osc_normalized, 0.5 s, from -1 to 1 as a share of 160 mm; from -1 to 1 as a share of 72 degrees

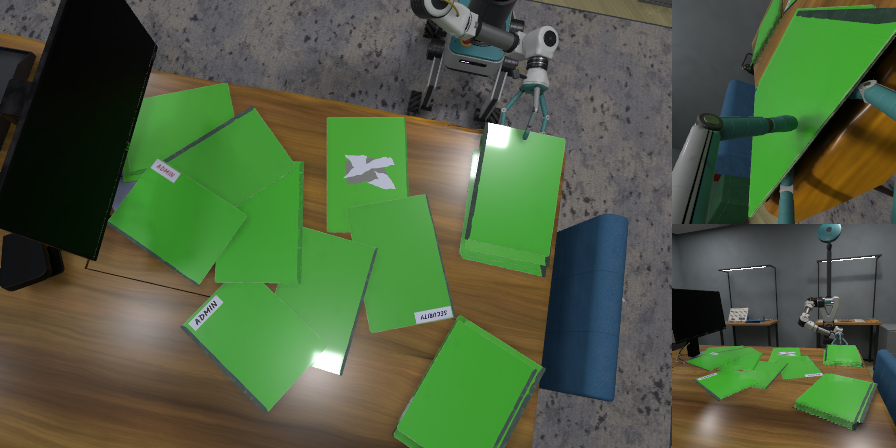R 670 119 49, 97 6 -23, -23 0 -97, 64, tips 0 9 192, 49 30 199, -40 27 200. Base. Camera 1399 -301 1418, -24 -5 -97, -23 97 1

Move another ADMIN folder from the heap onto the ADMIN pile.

[0.000, 0.000, 0.000, 0.000, 0.000, 0.000, 0.40, 0.000, 0.021, -0.013, -0.125, 0.037, 0.007, 0.004, -0.016, -0.001, 0.000, 0.000, 0.000]
